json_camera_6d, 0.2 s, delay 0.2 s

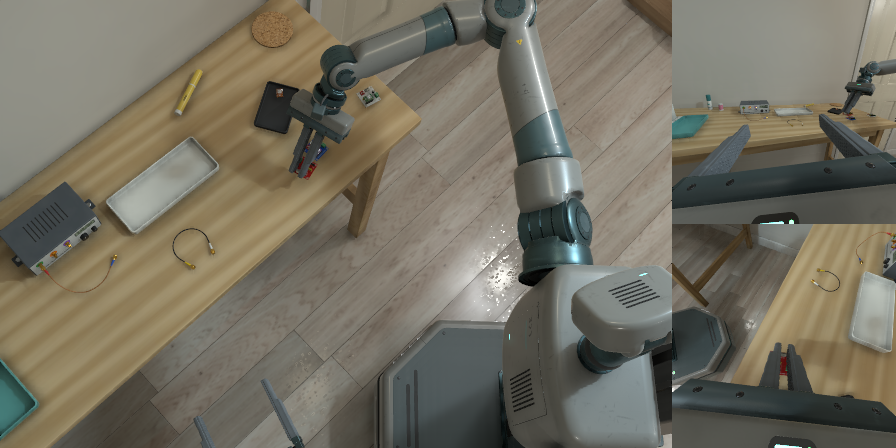R -81 -119 1682, -35 73 59, -85 -51 12, 11. L -187 330 1423, -47 -82 34, 87 -48 3, 128. Camera 1614, 7 -34 -94
{"right": {"position": [-0.081, -0.119, 1.682], "rotation": [-0.391, 0.460, -0.797, -0.852, -0.509, 0.123], "gripper": 0.011}, "left": {"position": [-0.187, 0.330, 1.423], "rotation": [-0.135, -0.310, -0.941, 0.874, -0.484, 0.035], "gripper": 0.128}}

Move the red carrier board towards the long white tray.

{"right": {"position": [-0.108, -0.061, 1.699], "rotation": [-0.234, 0.531, -0.814, -0.940, -0.337, 0.051], "gripper": 0.000}, "left": {"position": [-0.188, 0.331, 1.423], "rotation": [-0.134, -0.309, -0.941, 0.875, -0.484, 0.035], "gripper": 0.128}}
